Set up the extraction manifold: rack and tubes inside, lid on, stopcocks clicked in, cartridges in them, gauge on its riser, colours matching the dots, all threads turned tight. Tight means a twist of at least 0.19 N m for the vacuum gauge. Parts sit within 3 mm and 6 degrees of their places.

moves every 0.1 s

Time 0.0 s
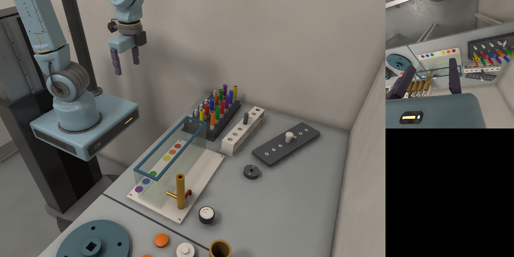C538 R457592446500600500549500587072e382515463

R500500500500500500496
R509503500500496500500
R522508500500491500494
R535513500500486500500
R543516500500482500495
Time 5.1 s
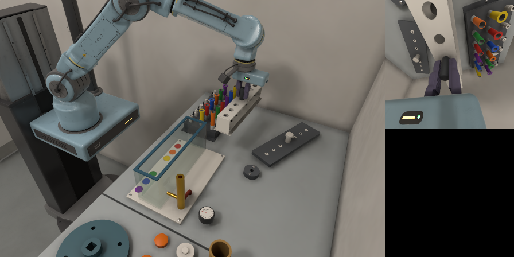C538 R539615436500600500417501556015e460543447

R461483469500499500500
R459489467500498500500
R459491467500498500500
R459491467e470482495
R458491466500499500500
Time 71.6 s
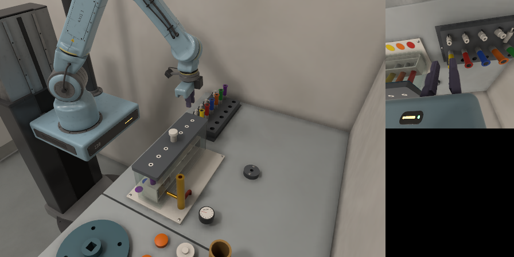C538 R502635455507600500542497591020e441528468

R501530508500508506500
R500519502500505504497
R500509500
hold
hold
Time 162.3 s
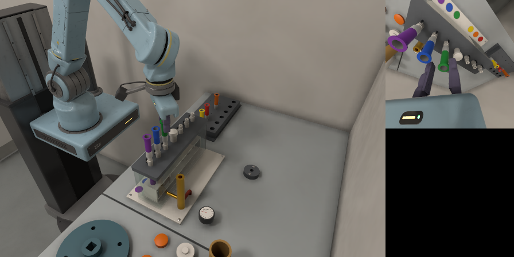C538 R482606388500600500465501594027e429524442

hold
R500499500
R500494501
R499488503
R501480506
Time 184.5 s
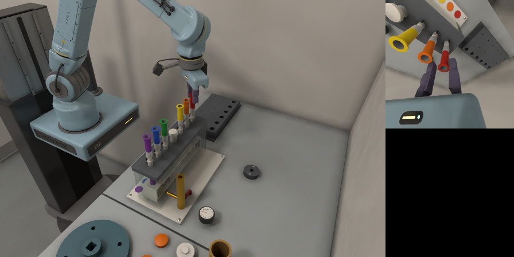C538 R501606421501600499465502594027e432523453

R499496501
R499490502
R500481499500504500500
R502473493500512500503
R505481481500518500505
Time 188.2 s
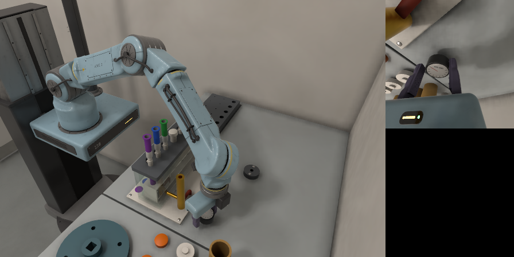C538 R514657356500600500576500565051e470572415

hold
R500500501
hold
hold
hold
R500500500500500500490
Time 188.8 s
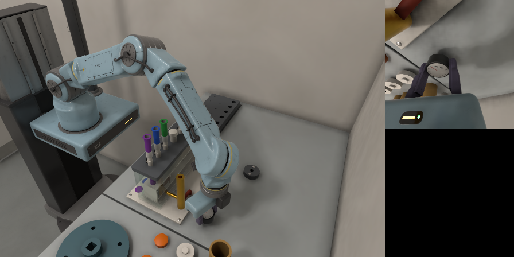C538 R514657356500600500576500565040e470572415

hold
hold
hold
hold
hold
R500487500
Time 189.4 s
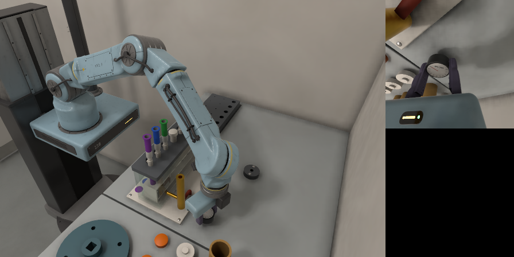C538 R514657356500600500576500565040e470572415

R499473500500502500500
R496462502500505500500
R493457504500507500500e492477513
R487455507500509500500
R482458510500509500500
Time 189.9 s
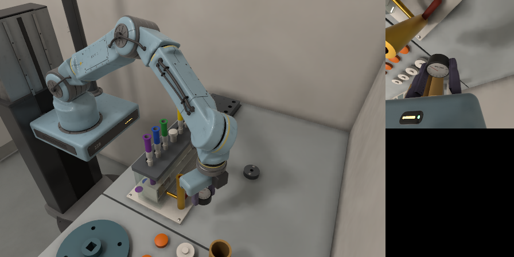C538 R511637358500600500583500556040e466561421

R478462512500508500500
R476466513500508500500
R479474511500507501500
R484482508501506501500
R490496506501505500500
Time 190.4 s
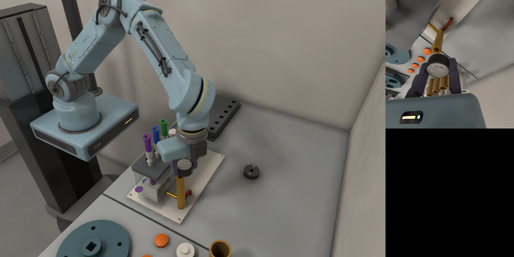C538 R500620364500600500590500544040e457546429

R492506504500505500500
R496507502
hold
hold
hold
hold
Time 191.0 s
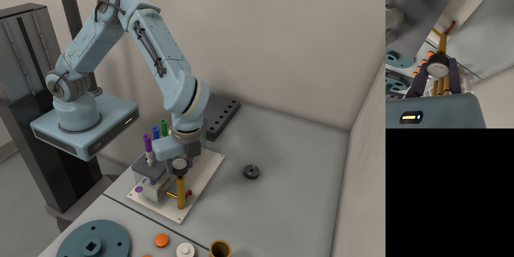C538 R498622365500600500592500540040e457545430

R500504500
R500508500
R501509499
R501507499500502500500
R501504498500511500500
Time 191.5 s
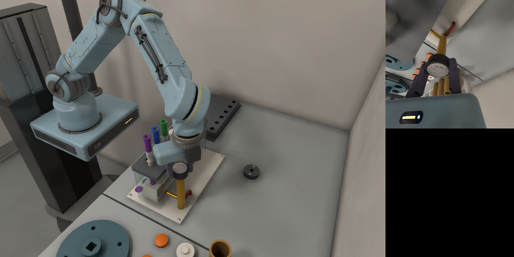C538 R498626365500600500593500537040e458547430

R501501496500522500500
R501501494500534500500
R500501492500544500500
R498501492500549500500e516514506
R497501492500549500500e516514506
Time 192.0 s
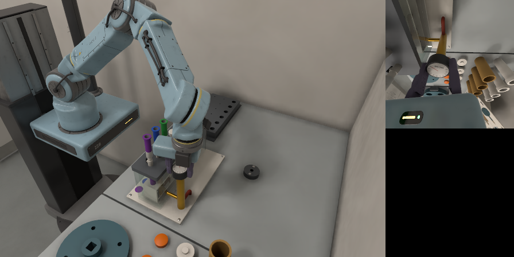C538 R498626361500600500593500464040e463551432

R495501493500550500500e515514505
R494501493500550500500
R493501495500550500500
R492501496500550500500
R491501498500550500500
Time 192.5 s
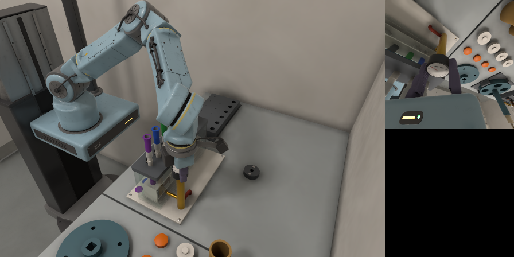C538 R495626358501600500525499403040e470559435

R491501499500549500500
R491501501500549500500e515517509
R491501502500549500500e515519510
R492501504500549500500e514518510
R493501505500549500500e514519510
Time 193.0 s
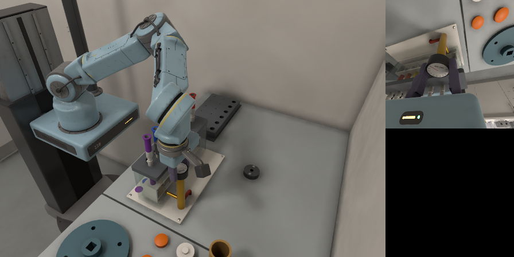C538 R490626359501600499437500423040e478567440

R494501507500549500500e514521510
R495501507500549500500
R497501508500549500500
R498501509500549500500
R500501509500549500500
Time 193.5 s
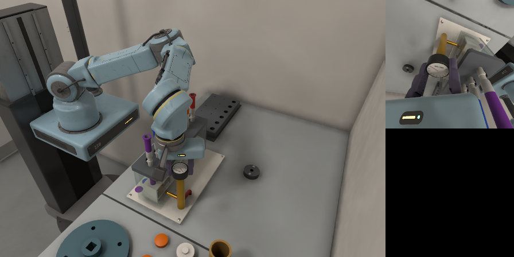C538 R488626363500600499400500505040e485579445

R501501508500546500500
R501501505500529500500
hold
hold
R500501500500500500500
R500501500500500500510
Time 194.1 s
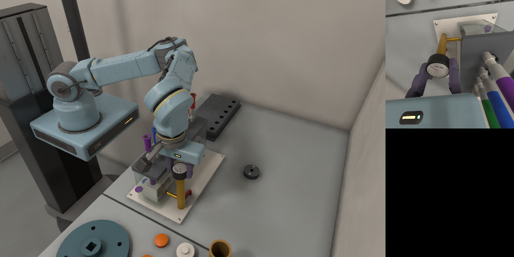C538 R489626365500600499408500539040e487585447

R500501500500500500508
hold
hold
R500500500500498499500
R498500499501490499500
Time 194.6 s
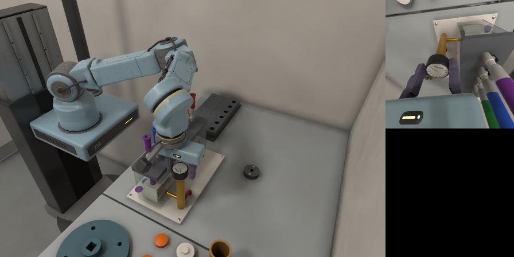C538 R489626365500600499407501538048e487585447

R496500497501480500500
R496500493500467500500
R499500491500457500500e491481492
R501499490500452500500
R503500490500450500500
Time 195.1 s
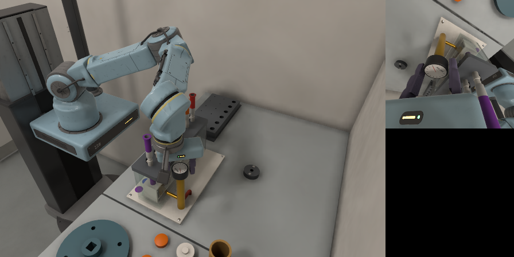C538 R488626362500600500404500473048e483576443

R505500491500450500500
R506500492500451500500
R508499494500452499500
R509499495500451499500
R509500496500450500500e488486491
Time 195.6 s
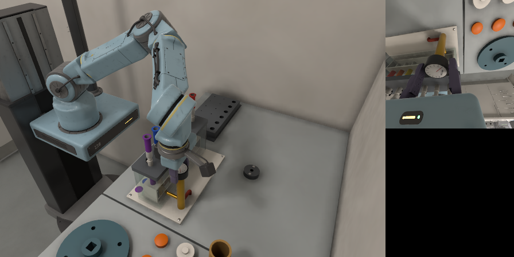C538 R491626358500600500457500410048e475564437

R510500499500451500500e490488492
R510500501500452500500e489488493
R510499502500451500500e488487494
R509500504500451500500e488487494
R508500506500451499500e488487496
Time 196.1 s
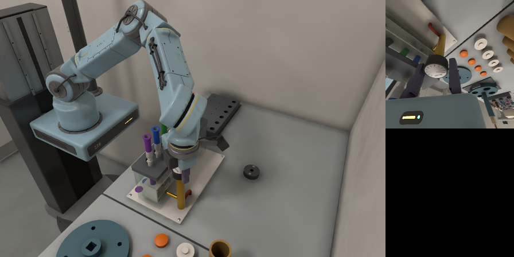C538 R497626358500600500556500417048e469557433

R506499508500451500500
R506500509500451500500
R504500509500451500500
R501500509500450500500
R498499510500451500500
